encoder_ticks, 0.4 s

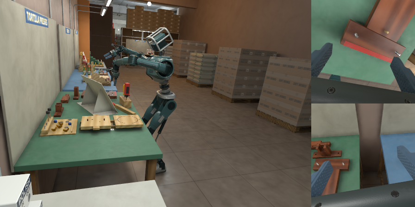R joints 135 80 -115 111 -110 53 29, 544 -398 1197, 87 1 -49, 8 -99 13, 110. L joints 102 6 -105 81 -78 65 84, 485 -74 972, 10 -21 -97, 18 -96 23, 100. Torso joints 398. Base. Camera 681 1971 1387, -30 -91 -29, -95 29 8
3580,2962,738,3312,798,2655,2378,110,3206,2120,849,2974,1160,2785,3004,100,398,0,0,2048

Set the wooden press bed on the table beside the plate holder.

3581,2961,738,3313,797,2656,2380,110,3206,2121,849,2976,1160,2784,3003,100,398,0,-10,2048
